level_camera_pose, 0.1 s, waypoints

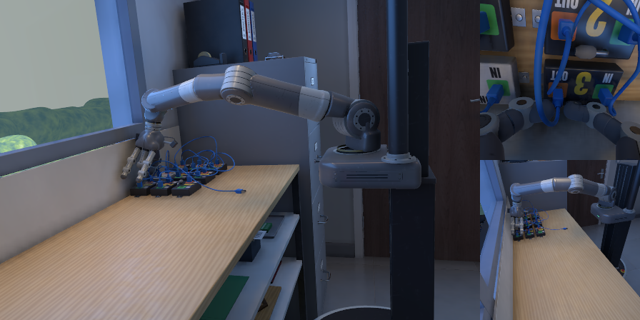R -383 319 1492, -23 97 -1, -26 -7 -96, 10, tips 0 -19 158, 30 125 157, 0 15 160, -30 125 157. Base. Camera 378, -2 19 98, 100 9 0
R404580623477597499474493404010t500500500i500500500m500500500r500500500 B500500500

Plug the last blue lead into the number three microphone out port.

R404580623476597499475493404005t500503500i500500501m500496500
